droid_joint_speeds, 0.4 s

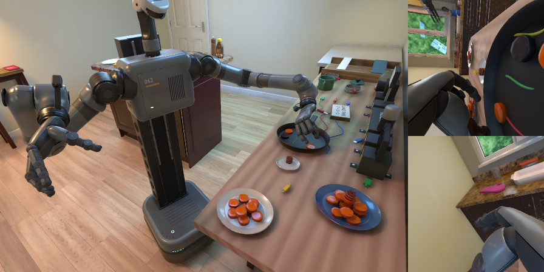R joints -11 53 48 131 -126 76 -85, 489 -390 292, 78 43 -46, 44 -89 -9, 96, tips 17 -13 122, 29 106 123, 6 107 125, -18 107 121. L joints -4 63 12 100 112 -59 -109, 565 414 58, 73 -8 -68, -2 99 -13, 28, tips 17 -16 123, 26 -77 125, 6 -44 75, -13 -40 67. Torso joints 620. Camera 953 -345 576, -71 44 -54, 56 82 -7

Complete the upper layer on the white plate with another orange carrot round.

[0.00, 0.00, 0.00, 0.00, 0.00, 0.00, 0.00, 0.00, 0.000, 0.000, 0.000, 0.000, 0.000, 0.000, 0.000, 0.000, 0.000, 0.000, 0.000, 0.000, 0.02, -0.06, -0.05, -0.04, -0.03, 0.01, -0.06, 0.71, 0.000, 0.000, 0.000, 0.000, 0.000, 0.000, 0.000, 0.000, 0.000, 0.000, 0.000, 0.000, 0.000]
